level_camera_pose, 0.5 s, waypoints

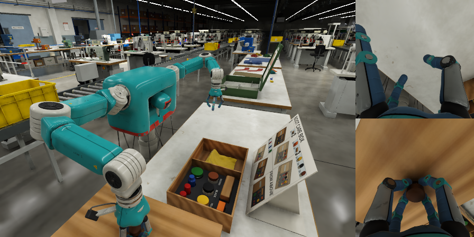R -114 481 307, 0 100 0, 43 0 90, 20, tips 0 -16 122, 18 0 122, 0 17 122, -15 0 122. L 246 462 1157, 1 100 0, 96 -1 -28, 47, tips 0 30 123, 96 0 109, 0 -30 123, -96 0 108. Base. Camera 616, 0 43 90, 100 1 0
R472620327500600500543500590020t500500500i500500500m500500500r500500500 L562615539501600500596499472047t500500500i500500500m500500500r500500500 B500500500

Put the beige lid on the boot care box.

R489619350500600500488500599005t500527481i463502471m501464471r534502473 Li501500499
